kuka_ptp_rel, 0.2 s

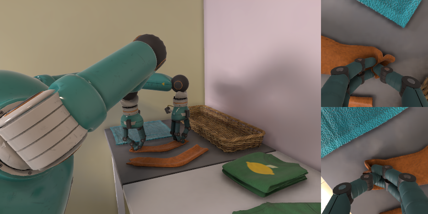R joints 145 11 -110 79 118 -54 131, 438 186 795, 9 9 -99, 72 -69 0, 0, tips 0 2 140, 12 2 144, -12 5 142. L joints 114 47 -82 70 -85 84 59, 624 124 796, 0 0 -100, 98 19 0, 0, tips 0 6 143, 12 -5 145, -12 -6 145. Torso joints 352. Base. Camera 52 -648 1181, 51 82 -24, 84 -54 -6

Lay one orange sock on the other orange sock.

R: PTP_REL {A1 0.20, A2 0.25, A3 0.23, A4 0.12, A5 0.08, A6 -0.28, A7 -0.06}
R: SET_thumb({thumb_x 0.0, thumb_y -12.8, thumb_z 6.1})
R: SET_index({index_x 0.0, index_y 11.9, index_z 5.1})
R: SET_middle({middle_x 0.0, middle_y 8.0, middle_z 4.0})
L: PTP_REL {A1 0.02, A2 0.02, A3 0.00, A4 0.06, A5 -0.01, A6 0.01, A7 0.05}
